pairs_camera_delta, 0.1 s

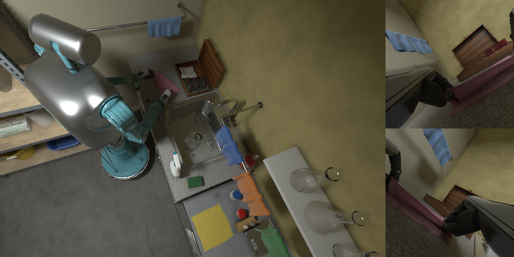R -181 -273 1472, 15 -26 95, 59 -75 -29, 0, tips 16 42 125, 22 50 126, 5 46 125. L -321 -413 1509, 46 2 89, -59 75 29, 0, tips 14 -56 118, 23 -53 125, 4 -54 125. Base. Camera 1278, 15 -39 -91

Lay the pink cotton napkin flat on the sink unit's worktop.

R: position x=-1 y=+3 z=+2 rotation rx=-0.7 ry=-0.2 rz=+0.0 thumb thumb_x=+3 thumb_y=+33 thumb_z=-18 index index_x=-5 index_y=-24 index_z=-12 middle middle_x=+1 middle_y=-11 middle_z=-7 | L: position x=-2 y=+2 z=+2 rotation rx=-0.2 ry=-0.1 rz=+0.0 thumb thumb_x=+4 thumb_y=-13 thumb_z=-7 index index_x=-4 index_y=+20 index_z=-10 middle middle_x=+1 middle_y=+11 middle_z=-6 | base forward=+0 left=+0 turn_left=+0.0
